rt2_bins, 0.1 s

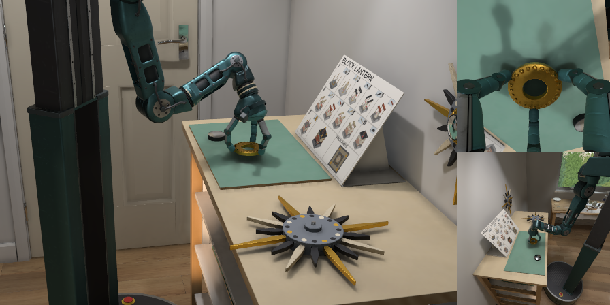R 340 231 47, -1 0 -100, -93 37 1, 84, tips 0 -48 152, 44 26 152, -45 26 152. Base. Camera 929 -1386 742, -35 86 -39, 92 38 2

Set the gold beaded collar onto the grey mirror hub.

0 143 113 131 127 129 118 136 128 128 128 128 128 128 128 128 128 128 128 128
